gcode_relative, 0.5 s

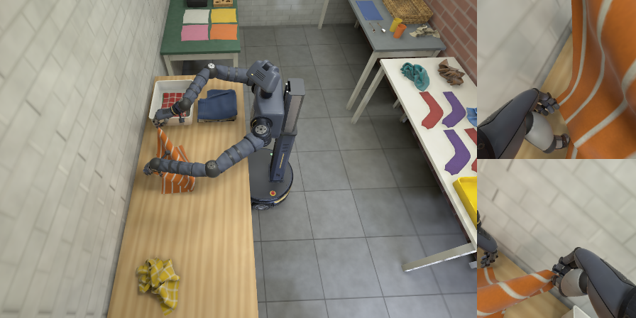R 676 135 228, 40 9 -91, 89 21 41, 0, tips 16 49 121, 22 57 125, 4 53 124, -13 51 122, -28 53 109. L 702 349 37, -8 5 -100, -86 51 9, 52, tips 15 -13 124, 21 -80 125, 4 -80 125, -13 -81 122, -27 -83 110. Base. Camera 152 1093 1423, 3 -53 -85, -100 -4 -1

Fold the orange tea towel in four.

T1 G91 G1 X-6.6 Y-31.5 Z-27.1 A0.1 B-0.2 C-2.6 S0.0
T2 G91 G1 X-1.1 Y-0.4 Z6.2 A-1.3 B-2.2 C3.8 S51.9
